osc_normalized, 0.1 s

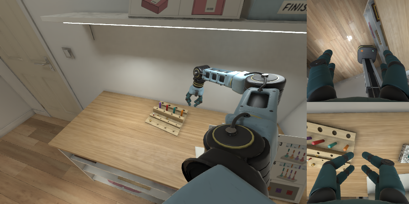R 322 -665 161, 1 0 -100, -89 -46 -1, 17, tips 19 -16 131, 19 17 131, -19 16 131, -19 -17 131. L 499 208 392, 1 1 -100, 0 -100 -1, 112, tips 19 66 131, 19 -66 131, -19 -66 131, -19 66 131. Base. Head -46 41. Camera 98 -67 680, 53 -54 -66, -72 -70 -1

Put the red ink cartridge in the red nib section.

[0.019, 0.007, -0.002, -0.003, 0.007, 0.000, 0.69, 0.000, 0.000, 0.000, 0.000, 0.000, 0.000, 0.000, 0.000, 0.000, 0.000, 0.000, 0.000, 0.024, 0.009, -0.012, -0.003, 0.007, 0.000, -1.00, 0.000, 0.000, 0.000, 0.000, 0.000, 0.000, 0.000, 0.000, 0.000, 0.000, 0.000, 0.000, 0.112, 0.016, 0.079, 0.000, 0.000]
